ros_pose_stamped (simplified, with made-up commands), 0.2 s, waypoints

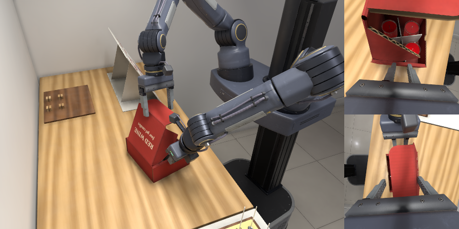R 528 -14 204, 7 26 -96, 99 7 9, 88. L 532 106 79, 4 -50 -86, -100 -8 0, 30. Base. Camera 895 666 726, -43 -70 -58, -85 52 0
right_pose: {position: {x: 0.5278, y: -0.0140, z: 0.2045}, orientation: {x: -0.672, y: -0.728, z: -0.122, w: 0.063}}
right_gripper: {position: 0.0884}
left_pose: {position: {x: 0.5325, y: 0.1061, z: 0.0788}, orientation: {x: 0.709, y: -0.655, z: 0.193, w: 0.178}}
left_gripper: {position: 0.0305}
base: {forward: 0.0000, left: 0.0000, turn_left: 0.000}

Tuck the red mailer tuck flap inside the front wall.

right_pose: {position: {x: 0.4915, y: -0.0176, z: 0.1673}, orientation: {x: -0.669, y: -0.730, z: -0.121, w: 0.066}}
right_gripper: {position: 0.0528}
left_pose: {position: {x: 0.5306, y: 0.1049, z: 0.0718}, orientation: {x: 0.710, y: -0.656, z: 0.190, w: 0.175}}
base: {forward: 0.0000, left: 0.0000, turn_left: 0.001}
